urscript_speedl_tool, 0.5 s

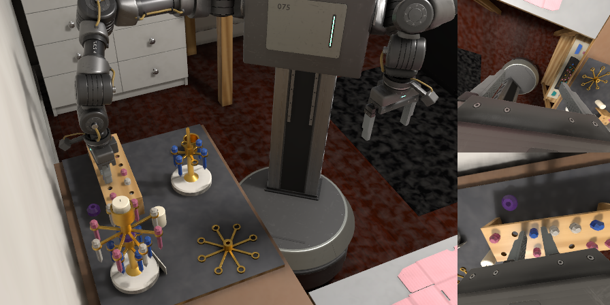R -345 1017 1034, 0 100 0, -47 0 89, 30. L 381 804 981, 0 100 0, -88 0 -47, 110. Base. Camera 1116, 0 67 74, 100 0 0

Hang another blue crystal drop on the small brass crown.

speedl(in_tool([0.000, 0.000, -0.014, 0.00, 0.00, 0.00]), a=5) # right
rq_move(234) # right
speedl(in_tool([0.000, 0.000, 0.000, 0.00, 0.00, 0.00]), a=5) # left
rq_move(0) # left
set_base([0.000, 0.000, 0.000])
